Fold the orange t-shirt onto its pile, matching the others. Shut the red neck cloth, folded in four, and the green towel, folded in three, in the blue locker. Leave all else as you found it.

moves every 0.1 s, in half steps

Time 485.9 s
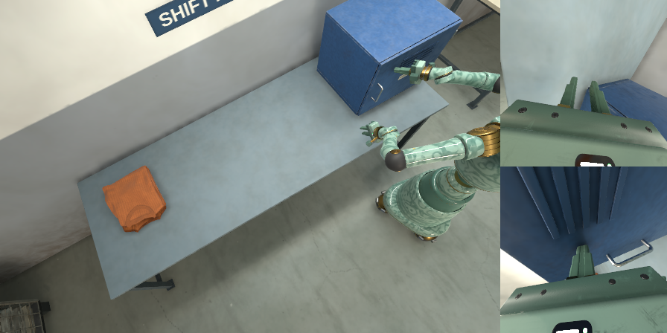C566 R657795506424534555528594480000e769789468 L627863456466575556461434564025e626777370

R513500495500500500510 L502498496500500500504
R525500487498502499513 L503496493500500500513
R543502478 L507492490
R557504471498502499514 L508490486500500500512
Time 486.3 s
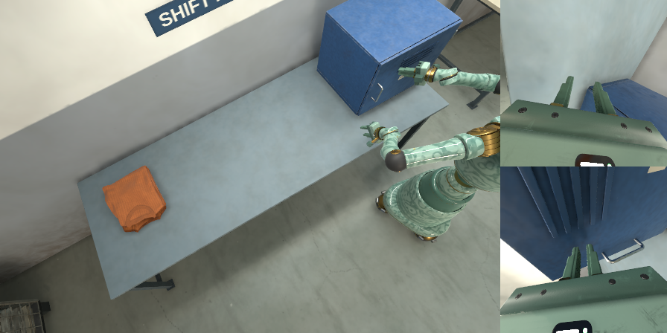C566 R663795502424535555528594479025e774793469 L628862455466575556461434564049e626777370

R567508469497504497500 L509490484
R570512470495506496516 L509490484500500500512
R572516471496506494500 L509490484
R573520474494508493516 L510490483500500500512
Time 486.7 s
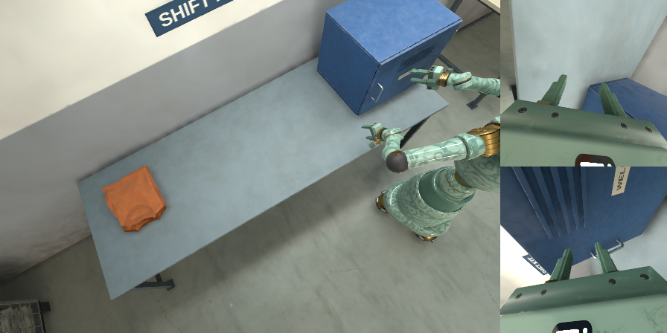C566 R678798496428539557531592476056e784803470 L630860451466575556461434564073e626774367

R573524478493508492500 L509490484
R573528478493508492516 L509490484500500500511
R573534480494510493500 L507490485
R574540481494510493516 L507490484500500500512
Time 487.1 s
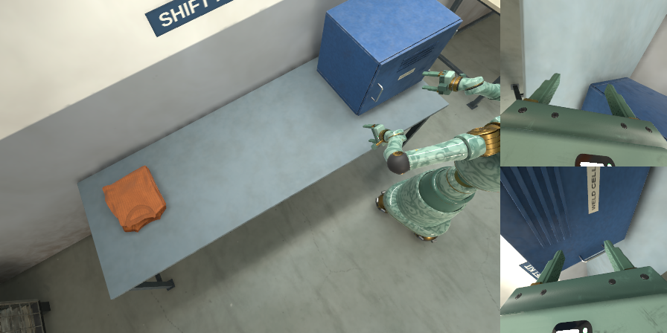C566 R694805492434545559533589469088e793812467 L631857448466575556460434564096e626772365

R574544483493508490500 L509490484
R572546486493508490513 L508490486500500500510
R568546491494508493500 L508492488
R562544493494508493506 L508494488500500500504
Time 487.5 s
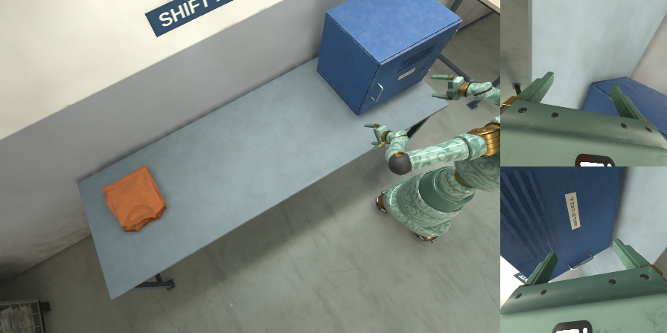C566 R709814489439551561536586463110e805819463 L633856445466575556460434564110e626770363

R548536495495506496500 L504494491
R532524497497504497500 L502496495
R516514498
hold
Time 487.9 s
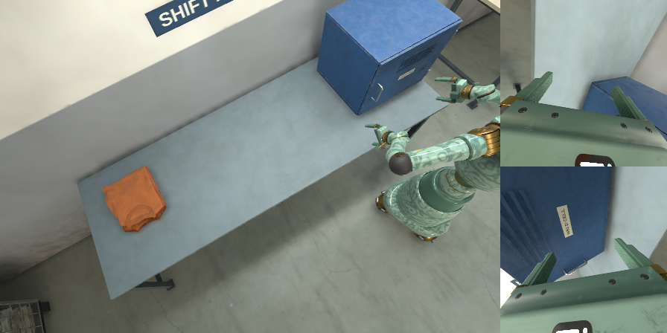C566 R715819489442554561537584461110e811822460 L633855444466575556460434564110e626769363

L500498500
hold
hold
hold
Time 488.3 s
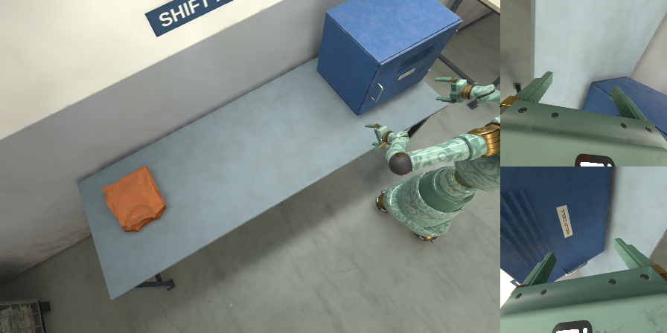C566 R715819489442554561537584461110e811822460 L633855444466575556460434564110e626769363

hold
hold
hold
